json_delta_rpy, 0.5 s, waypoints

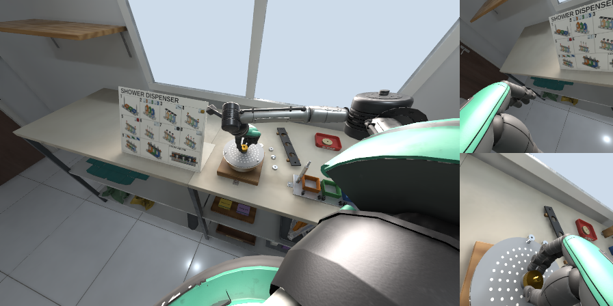R 434 -334 120, 1 1 -100, 29 -96 0, 21, tips 15 29 124, 24 62 125, 6 66 125, -10 43 56, -22 42 51. L 381 197 391, 0 0 -100, -100 0 0, 96, tips 15 12 123, 21 -106 124, 4 -106 125, -13 -107 122, -28 -104 102. Base. Head -32 45. Camera 83 -42 555, 58 -37 -72, -53 -85 2

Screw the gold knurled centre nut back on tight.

{"right": {"position": {"x": -1.2, "y": -1.9, "z": 0.5}, "rotation": {"roll": -0.4, "pitch": 0.3, "yaw": -24.1}, "grip": 0.06, "thumb": {"thumb_x": -0.1, "thumb_y": 19.6, "thumb_z": -6.1}, "index": {"index_x": -1.6, "index_y": -9.0, "index_z": -3.0}, "middle": {"middle_x": -0.1, "middle_y": -10.0, "middle_z": -3.0}, "ring": {"ring_x": -0.2, "ring_y": -0.6, "ring_z": -0.1}, "little": {"little_x": 0.6, "little_y": -0.8, "little_z": 0.2}}, "left": {"position": {"x": -0.5, "y": -0.6, "z": 0.0}}}
